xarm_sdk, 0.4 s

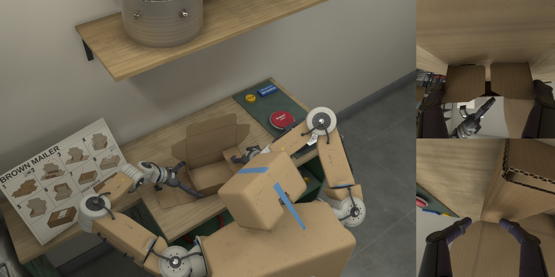R 470 -109 93, 75 4 -66, -19 97 -15, 51, tips 0 -34 146, 0 33 147. L 441 108 43, 2 -81 -59, 100 3 0, 126, tips 0 90 137, 0 -81 143. Base. Camera -385 334 1269, 62 -22 -75, -32 -95 0
right.set_servo_cartesian([470.3, -109.4, 93.3, -167.0, 47.1, -159.4])
right.set_gripper_position(343)
right.move_thumb(0.0, -34.2, 145.6)
right.move_index(0.0, 33.3, 146.7)
left.set_servo_cartesian([440.9, 107.6, 43.2, -179.9, 54.1, 91.6])
left.set_gripper_position(850)
left.move_thumb(0.0, 89.6, 136.7)
left.move_index(0.0, -81.1, 143.0)
base.move(0.0, 0.0, 0.0)

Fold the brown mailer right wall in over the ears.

right.set_servo_cartesian([464.9, -107.2, 56.7, -177.6, 52.3, -175.8])
right.set_gripper_position(210)
right.move_thumb(0.0, -23.2, 143.1)
right.move_index(0.0, 16.9, 142.5)
left.set_servo_cartesian([441.2, 107.8, 44.2, -179.9, 54.2, 91.7])
left.move_thumb(0.0, 87.9, 136.8)
left.move_index(0.0, -79.2, 142.0)
base.move(0.1, 0.2, 0.0)
